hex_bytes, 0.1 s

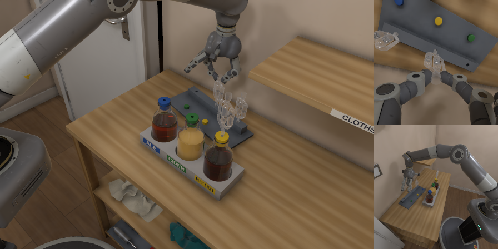R 137 579 899, 2 99 11, -87 -3 49, 9, tips 0 -17 175, 30 115 165, 0 16 177, -30 115 165. Base. Camera 754, 2 67 74, 100 -3 0

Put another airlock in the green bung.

804801727800800800FFF8008008008007DB80C8008008008007E180A800800800
